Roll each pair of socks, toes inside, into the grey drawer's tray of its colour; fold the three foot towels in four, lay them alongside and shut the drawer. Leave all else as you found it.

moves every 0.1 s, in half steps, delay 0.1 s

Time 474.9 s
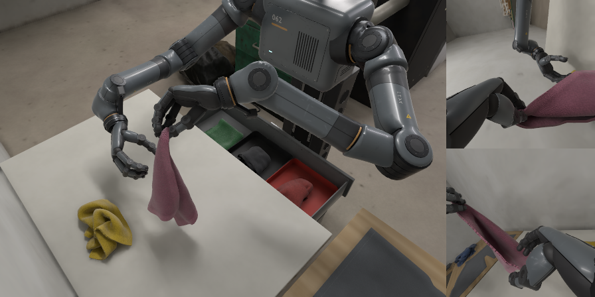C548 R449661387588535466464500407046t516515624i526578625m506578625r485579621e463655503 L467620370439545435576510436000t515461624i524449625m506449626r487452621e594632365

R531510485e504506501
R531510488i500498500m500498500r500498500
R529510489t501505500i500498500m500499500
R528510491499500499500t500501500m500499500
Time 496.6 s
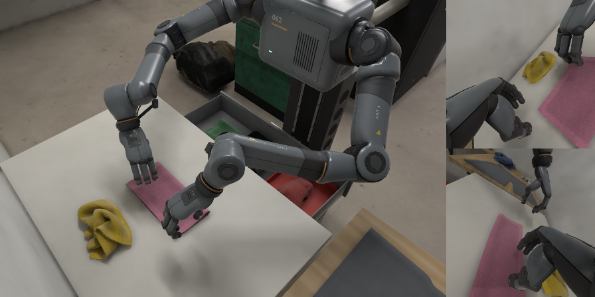C548 R443685398500600499540499408052t517512623i527581624m506581625r484581621e454640506 L474681354500600500592500539040t517482623i526425624m506425624r485424621e584653376

R532516478500474500500t500505500i500497500
R530520476500476500500t500502500i500498500m500498500r500498500
R529526478499476499500t500507500i500497500r500499500
R526528478499478499500t500499500i500499500r500499500
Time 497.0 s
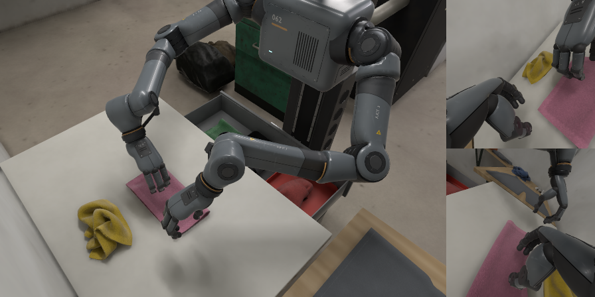C548 R450689393501600499557499418048t517516623i526579625m506580625r484580621e455640498 L474681354500600500592500539040t517482623i526425624m506425624r485424621e584653376

R521528484500484500500t500499500
R515524487499488501500
R508522494
R501520499
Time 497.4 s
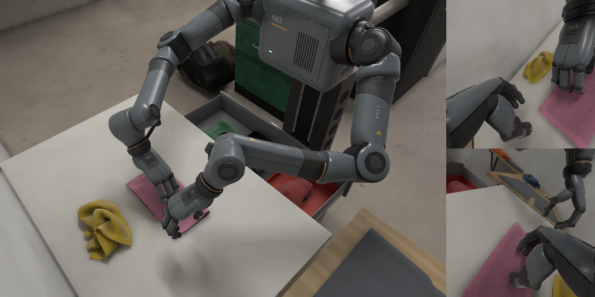C548 R455695389501600499568498426046t517516623i526578625m506579625r485579621e458642491 L474681354500600500592500539040t517482623i526425624m506425624r485424621e584653376

R500518500
R500516500
R501516501
R500514503
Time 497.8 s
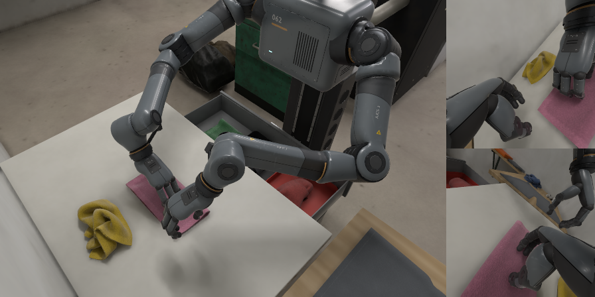C548 R455699389501600498568498427047t517515623i526578625m506579625r485579621e460643490 L474681354500600500592500539040t517482623i526425624m506425624r485424621e584653376

R499510501
R500508500
hold
Ri500501500
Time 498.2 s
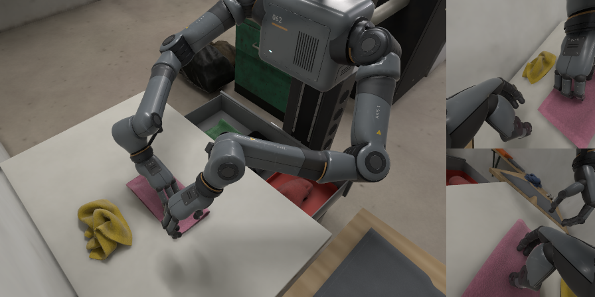C548 R455701389501600498568498427047t517515623i526578624m506579624r485579621e460644490 L474681354500600500592500539040t517482623i526425624m506425624r485424621e584653376

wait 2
Rt500505500i500498500m500499500r500495500
Rt501517498i499491499m500495499r501494500
Rt502529493i499484497m500492498
Rt503529492i499483497m500490498r500496500
